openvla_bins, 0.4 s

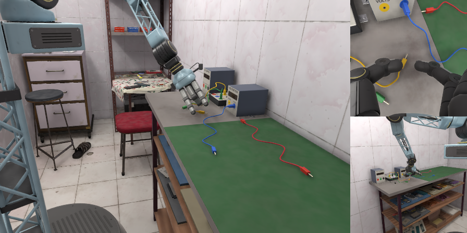R 118 -57 1076, 58 80 13, -12 25 -96, 22, tips 0 -24 157, 30 125 157, 0 22 160, -30 125 157. Camera 1242, 2 -93 -37

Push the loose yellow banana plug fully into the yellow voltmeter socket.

126 143 141 126 187 152 36 128 128 128 128 128 128 128 128 128 128 128 128
